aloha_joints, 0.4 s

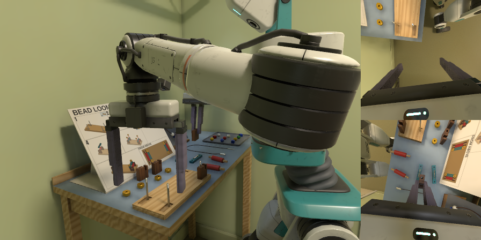R joints 118 63 -119 128 -79 69 -19, 362 -210 121, 4 19 -98, 98 -18 1, 15. L joints 62 79 -50 123 93 -103 131, 350 360 149, 0 0 -100, -100 3 0, 128. Torso joints 336. Base. Camera 165 774 358, 26 -95 -18, -97 -26 -4
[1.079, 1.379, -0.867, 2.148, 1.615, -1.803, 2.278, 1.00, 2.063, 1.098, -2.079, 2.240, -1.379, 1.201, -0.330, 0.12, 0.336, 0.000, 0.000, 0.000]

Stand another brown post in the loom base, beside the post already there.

[1.077, 1.381, -0.867, 2.148, 1.615, -1.799, 2.277, 1.00, 2.025, 0.744, -1.994, 2.213, -1.377, 1.091, 0.045, 0.01, 0.337, 0.000, 0.000, 0.000]
